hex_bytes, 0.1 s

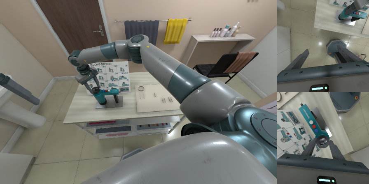R -324 539 449, -1 100 0, -56 0 -83, 58. L -463 306 165, 0 100 0, 91 0 41, 128. Base. Head -24 52. Camera 1581, 0 79 62, 100 0 0

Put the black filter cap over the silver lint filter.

80080181981081C8009F9800800800800800800000800800800800800
